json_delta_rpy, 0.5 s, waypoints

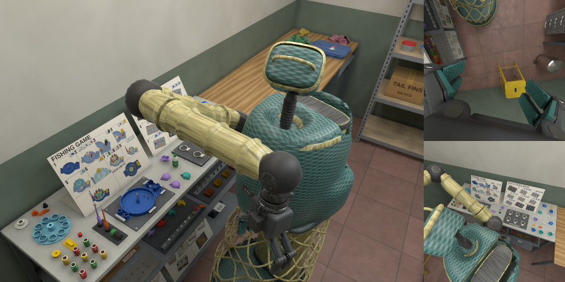R 474 306 467, 8 4 -100, 11 99 5, 112. Camera 862 578 1137, -50 -61 -61, -79 62 3

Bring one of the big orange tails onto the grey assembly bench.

{"arm": {"position": {"x": 152.0, "y": -58.0, "z": -23.8}, "rotation": {"roll": 17.7, "pitch": -16.2, "yaw": -24.4}}}
